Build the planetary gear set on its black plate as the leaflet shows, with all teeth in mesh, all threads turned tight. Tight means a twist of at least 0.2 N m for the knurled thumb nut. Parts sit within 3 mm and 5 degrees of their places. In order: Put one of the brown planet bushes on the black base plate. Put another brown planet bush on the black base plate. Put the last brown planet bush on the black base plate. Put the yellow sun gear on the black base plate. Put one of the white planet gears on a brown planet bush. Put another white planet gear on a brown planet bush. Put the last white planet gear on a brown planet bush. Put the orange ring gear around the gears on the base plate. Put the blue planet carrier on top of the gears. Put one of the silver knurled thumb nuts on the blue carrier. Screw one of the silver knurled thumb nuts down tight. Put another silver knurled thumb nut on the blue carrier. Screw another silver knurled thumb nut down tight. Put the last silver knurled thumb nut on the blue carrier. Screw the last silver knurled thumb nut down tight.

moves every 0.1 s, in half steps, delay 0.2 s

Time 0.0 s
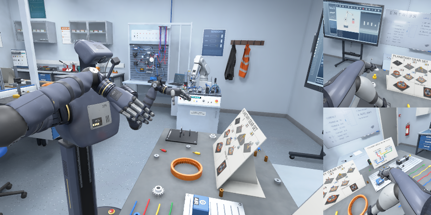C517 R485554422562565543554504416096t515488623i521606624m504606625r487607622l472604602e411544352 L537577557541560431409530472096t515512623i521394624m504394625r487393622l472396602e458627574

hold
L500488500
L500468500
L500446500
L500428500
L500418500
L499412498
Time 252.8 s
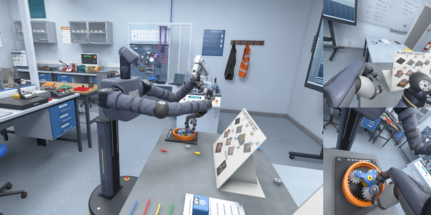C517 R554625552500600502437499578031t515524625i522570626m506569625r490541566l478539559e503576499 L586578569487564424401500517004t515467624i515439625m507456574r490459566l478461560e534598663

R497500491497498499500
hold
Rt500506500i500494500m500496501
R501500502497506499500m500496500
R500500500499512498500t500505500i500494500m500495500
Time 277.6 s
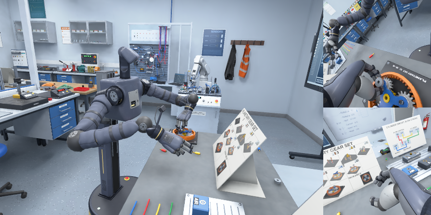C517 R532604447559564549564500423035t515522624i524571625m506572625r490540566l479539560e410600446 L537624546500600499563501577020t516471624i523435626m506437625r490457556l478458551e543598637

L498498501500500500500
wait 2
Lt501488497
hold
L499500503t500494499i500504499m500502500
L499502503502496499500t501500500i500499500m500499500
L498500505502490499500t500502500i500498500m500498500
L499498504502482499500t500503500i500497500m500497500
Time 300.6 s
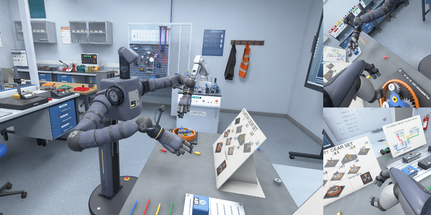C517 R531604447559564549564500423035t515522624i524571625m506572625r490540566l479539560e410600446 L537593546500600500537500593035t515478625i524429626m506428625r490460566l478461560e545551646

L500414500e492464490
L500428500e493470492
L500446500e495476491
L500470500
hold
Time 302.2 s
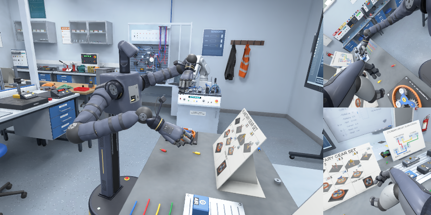C517 R531591447559564549564500423035t515522624i524571625m506572625r490540566l479539560e411587446 L537557546500600500537500593035t516478625i524429626m506428625r490460566l478461560e543529643

R501460502e500460500 L500460500e500460500
R500462500e500460500 L500462500e501460502
R500460500e500458500 L500460500e501458502
R500458500e500458500 L501458502e501458502
R500460500e500458500 L501460502e501458502
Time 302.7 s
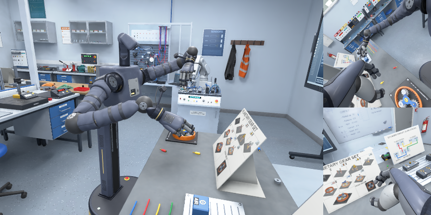C517 R531580447559564549564500423035t515522624i524571625m506572625r490540566l479539560e411575446 L537546546500600500537500593035t516478625i524429626m506428625r490460566l478461560e543517643

R500468500e496460501 L500468500e501460502
R500480500e496472501 L500480500e501472502
hold
L500500500
hold
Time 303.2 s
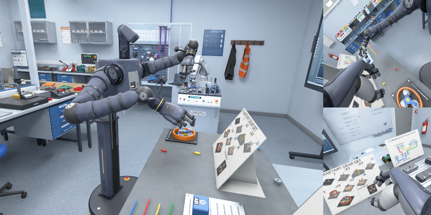C517 R531572447559564549564500423035t515522624i524571625m506572625r490540566l479539560e410567446 L537538546500600500537500593035t515478625i524429626m506428625r490460566l478461560e543509644

hold
hold
R498498501 B500500498
B500500489
B500500474
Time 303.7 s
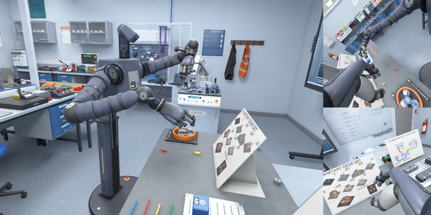C517 R531572447559564549564500423035t515522624i524571625m506572625r490540566l479539560e410567446 L537538546500600500537500593035t516478625i524429626m506428625r490460566l478461560e543509644

R497500497 B500500459
L496498495 B500500447
B500500438
R497500499500502500500 L497500497500502500500 B500500432
B500500430
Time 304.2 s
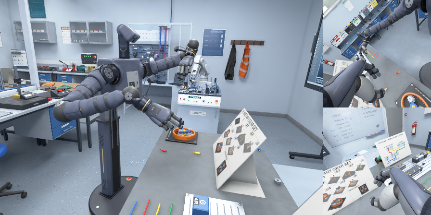C517 R512572434565564540552500415035t515522624i524571625m506572625r490540566l479539560e388567451 L531538531500600500550500587035t516478625i524429626m506428625r490460566l478461560e552509624

R498498501 B500500432
B500500436
B500500443
R501500502 L501498502 B500500454
R503500503 B500500468
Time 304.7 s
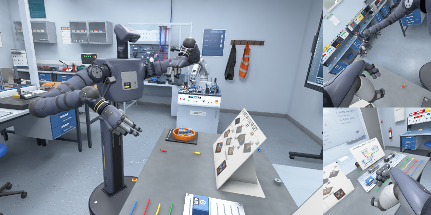C517 R471572417574564522528500404035t515522624i524571625m506572625r490540566l479539560e357567465 L515538506500600500571500570035t515478625i524429626m506428625r490460566l478461560e559509591

L503500503 B500500482
R505498502 B500500493
R505498502 L506500504 B498500496
R503500501500498500500 L503500503500498500500 B496500492
B494500486
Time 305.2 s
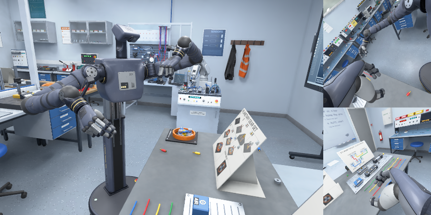C517 R457572414575564515519500402035t515522624i524571625m506572625r490540566l479539560e349567471 L509538499500600500577500564035t516478625i524429626m506428625r490460566l478461560e559509583

L494498500500500500500 B493500480
B491500474
B488500469
B486500465
R497498503 L499498503 B485501460
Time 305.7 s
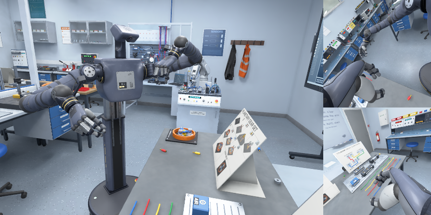C517 R442572416576564510513500401035t515522624i524571625m506572625r490540566l479539560e338567481 L500538497500600500581500559035t515478625i524429626m506428625r490460566l478461560e556509576

R496498501 B483501455
B482501452
B480501449
L498500501 B478501444
B477501439
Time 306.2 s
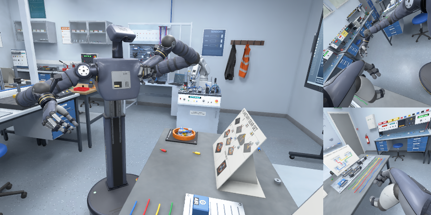C517 R409572423577564497496500400035t515522624i524571625m506572625r490540566l479539560e316567507 L480538494500600500590500544035t515478625i524429626m506428625r490460566l478461560e548509561

R497498503500502500500 B476502435
B474502432
B473502431
B472502429
B471502426
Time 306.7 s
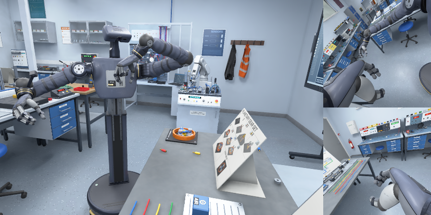C517 R363572444574564478471501404035t515522624i524571625m506572625r490540566l479539560e294567550 L449538495500600500598500521035t516478625i524429626m506428625r490460566l478461560e532509543

B470502423
R501498502 B470502421
B469503419
B469503417
B468503418
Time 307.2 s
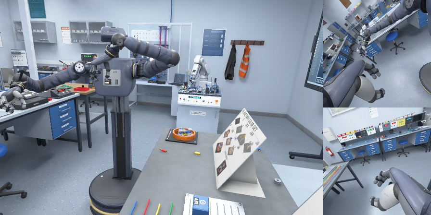C517 R318572484564564457444500417035t515522624i524571625m506572625r490540566l479539560e282567606 L415538507500600500600500491035t515478625i524429626m506428625r490460566l478461560e507509528

B468503418
B468503417
B468503417
B468503418
B468503418
